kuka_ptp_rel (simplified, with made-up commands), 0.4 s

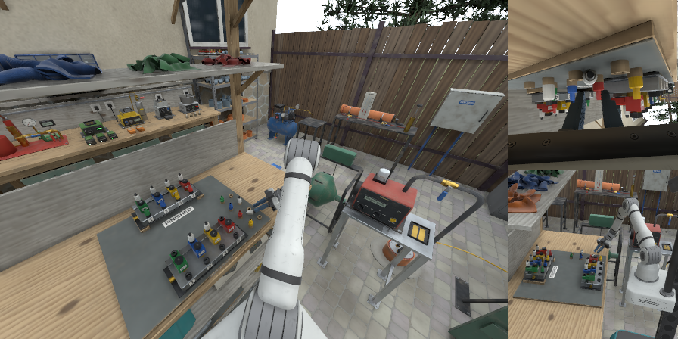R joints 54 52 99 52 80 25, 467 -266 62, 37 81 -44, -91 41 -2, 21. Torso joints 540. Base. Camera -6 97 728, 65 -49 -58, -60 -80 0

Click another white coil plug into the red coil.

PTP_REL {A1 0.14, A2 0.29, A3 0.09, A4 0.23, A5 -0.26, A6 0.21}
